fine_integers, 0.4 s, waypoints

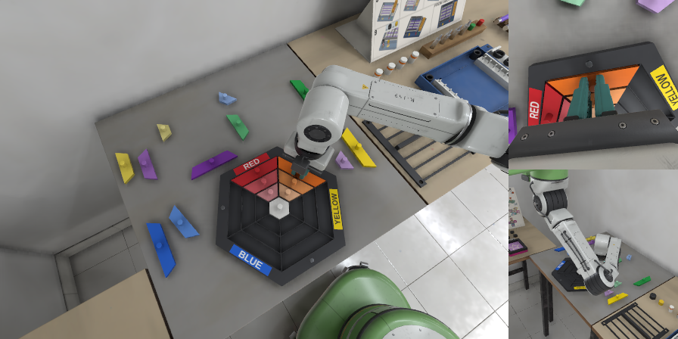R 582 -107 32, 0 0 -100, -97 -25 0, 12. Base. Head -45 66. Camera 484 153 607, 29 -29 -91, -71 -71 0
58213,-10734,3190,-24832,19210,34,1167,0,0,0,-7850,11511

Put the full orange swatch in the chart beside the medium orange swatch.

58224,-10733,3190,-24830,19202,28,2275,20,-10,0,-7850,11508
